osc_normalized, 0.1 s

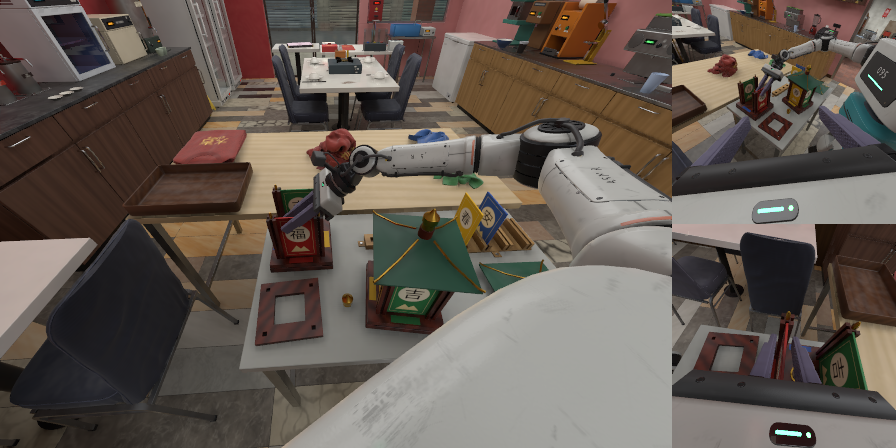R 575 -166 175, 35 66 -67, 88 -47 0, 28. L 415 236 436, 5 -90 -44, -94 -20 29, 128. Base. Head -32 45. Camera 139 -43 608, 60 -37 -71, -53 -85 0

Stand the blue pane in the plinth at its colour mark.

[0.000, 0.000, 0.000, 0.000, 0.000, 0.000, 0.57, 0.000, 0.000, 0.000, 0.000, 0.000, 0.000, -1.00, 0.000, 0.000, 0.000, 0.000, 0.000]
